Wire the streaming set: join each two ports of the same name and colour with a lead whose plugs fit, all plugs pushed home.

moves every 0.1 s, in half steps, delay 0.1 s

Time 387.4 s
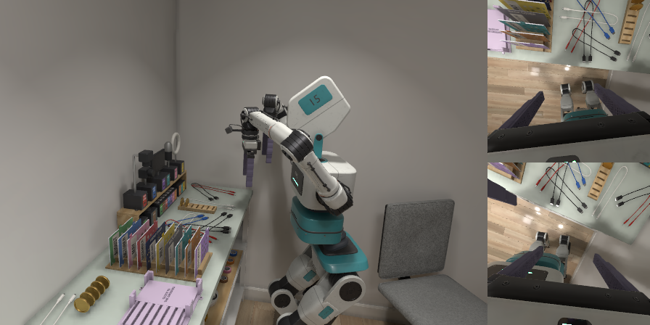C517 R531613636500600500492500600128e549568705 L508621578500600500492500600128e544566513

hold
R500496500 L500496500
R500486500e500486500 L500486500e500486500
R500472500e500470500 L500472500e500470500
R500460500e500460500 L500460500e500460500
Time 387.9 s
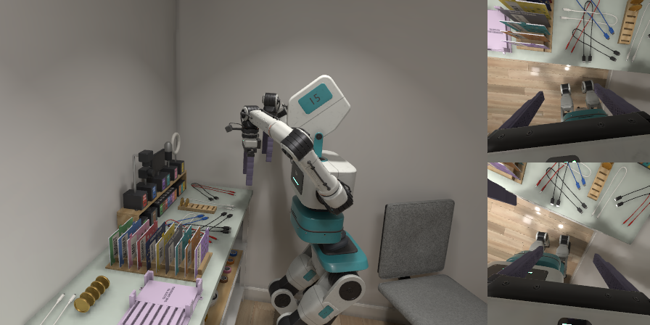C517 R531611636500600500492500600128e549567705 L508618578500600500492500600128e544565513

R500450500e501456498 L500450500e501458503
R500450500e501456498 L500450500e501458503
R500458500e500458500 L500458500e500458500
R500458500e500458500 L500458500e500458500
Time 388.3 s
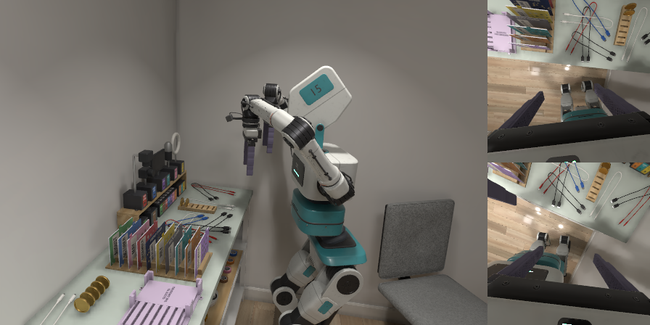C517 R531600636500600500492500600128e550557705 L508608578500600500492500600128e544556514

R500460500e500458500 L500460500e500458500
R500458500e500458500 L500458500e500458500
R500460500e500458500 L500460500e500458500
R500458500e500458500 L500458500e500458500
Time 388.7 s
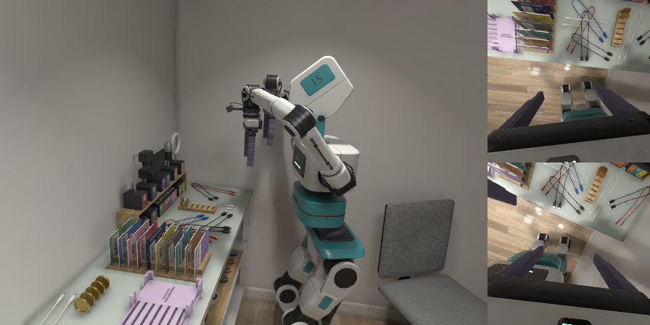C517 R531590636500600500492500600128e550545705 L508597578500600500492500600128e544544514

R500460500e500460500 L500460500e500460500
R500460500e500460500 L500460500e500460500
R500468500e499462502 L500468500e499462497
R500480500e498470504 L500480500e497468497
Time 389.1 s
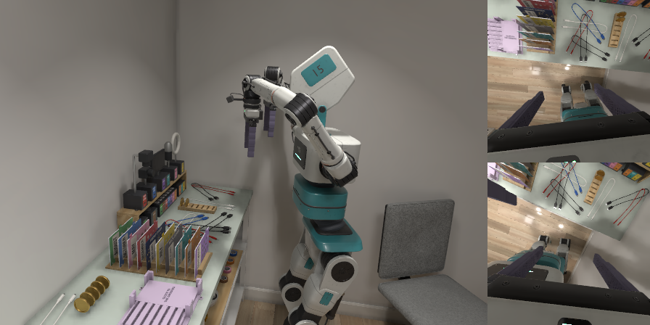C517 R531582636500600500492500600128e550539705 L508589578500600500492500600128e544537514

hold
hold
hold
hold
